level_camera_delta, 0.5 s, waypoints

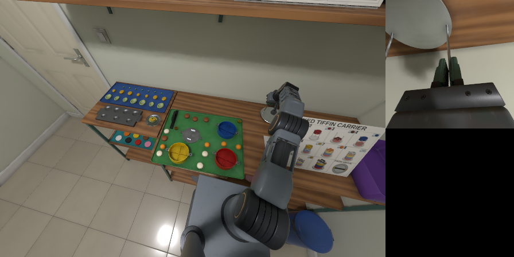R 524 619 643, 8 89 45, -99 1 16, 10. Base. Head 14 55. Camera 744, 0 82 57, 100 0 0

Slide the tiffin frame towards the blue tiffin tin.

R498500499500500500490
